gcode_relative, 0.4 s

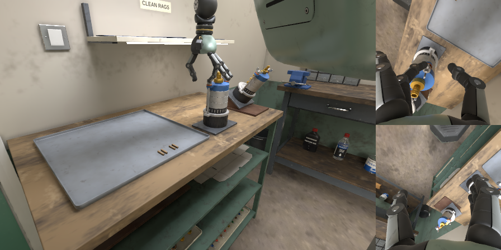R 448 -184 363, 0 0 -100, 0 100 0, 126, tips 0 -75 145, 23 74 147, 0 74 147, -23 74 147. L 567 152 223, 0 0 -100, 34 94 0, 41, tips 0 29 145, 23 -100 131, 0 -30 148, -23 -102 129. Base. Camera -153 219 343, 92 -2 -40, -2 -100 2

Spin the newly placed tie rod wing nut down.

T1 G91 G1 X0.1 Y0.4 Z0.0
T2 G91 G1 X27.9 Y4.9 Z-0.9 A0.0 B0.0 C0.0 S38.2
T2 M100 (middle) 0.0 1.5 -0.8
